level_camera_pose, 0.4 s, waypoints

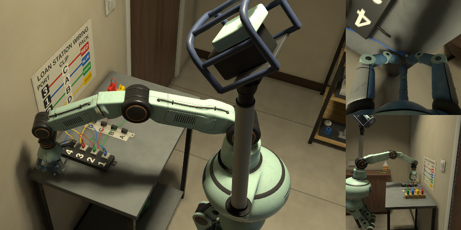R -390 1404 1091, 0 100 3, -11 3 -99, 15, tips 0 -16 132, 14 8 132, -14 8 133. Base. Camera 1435, 4 70 71, 100 -5 0
R402851523500600503489503401015t500500500i500500500m500500500 B500500500

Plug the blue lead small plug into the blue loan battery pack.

R402852522500600492554493416016
